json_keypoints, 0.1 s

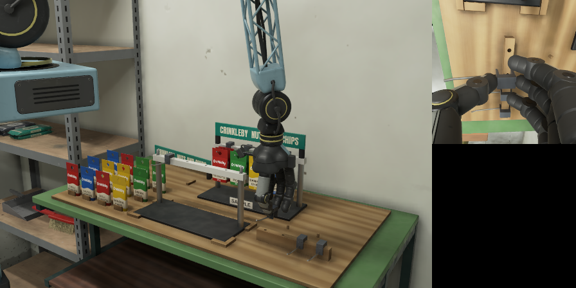R 641 -129 132, 7 2 -100, 96 28 8, 23, tips 0 -21 174, 30 14 176, 0 25 179, -30 16 176. Camera -186 -925 614, 60 75 -26, 78 -62 0
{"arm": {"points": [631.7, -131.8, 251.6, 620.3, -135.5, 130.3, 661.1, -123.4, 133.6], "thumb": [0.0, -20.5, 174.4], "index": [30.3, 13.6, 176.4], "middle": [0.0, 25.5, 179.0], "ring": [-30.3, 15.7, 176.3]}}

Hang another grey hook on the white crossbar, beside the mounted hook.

{"arm": {"points": [608.9, -105.6, 290.5, 603.7, -107.1, 169.8, 630.6, -99.1, 171.8], "thumb": [0.0, -13.5, 171.6], "index": [30.3, 14.1, 176.3], "middle": [0.0, 14.3, 176.4], "ring": [-30.3, 16.1, 176.2]}}
